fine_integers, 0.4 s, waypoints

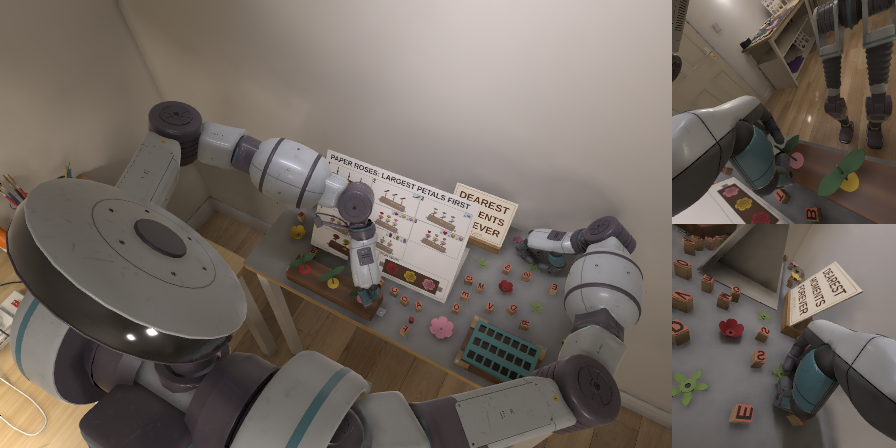R 800 -409 1, 0 0 -100, 25 97 0, 3, tips 24 40 133, 27 71 135, 8 54 87. L 475 -46 85, 0 0 -100, 73 68 0, 9, tips 24 -37 133, 26 -79 135, 8 -54 92. Base. Camera -5 -331 1200, 46 33 -82, 49 -87 -8
80040,-40855,81,3969,31153,-22,270,2413,3954,13293,2703,7102,13533,850,5425,8660,47493,-4597,8498,12526,28759,1,878,2421,-3748,13315,2643,-7896,13536,835,-5434,9241,0,0,0

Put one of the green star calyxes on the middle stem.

78761,-40735,6756,4247,31089,-31,0,2427,4164,13222,2729,6908,13450,845,5424,8643,48418,-3390,12312,11888,29008,-1,906,2431,-3756,13316,2644,-7898,13529,835,-5440,9258,1,6,1
